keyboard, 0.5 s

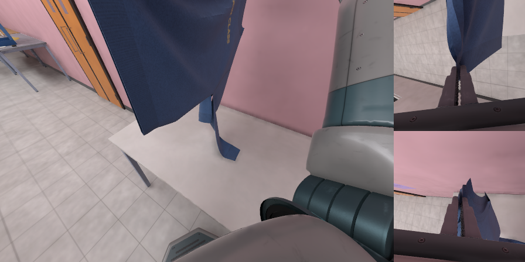R 198 -75 769, -20 76 62, 68 56 -47, 6. L -137 -75 267, -47 82 32, 68 57 -47, 5. Base. Head -24 46. Camera 1452, 0 72 70, 100 0 0

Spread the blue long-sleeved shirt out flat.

R> r45 L> r46 x5
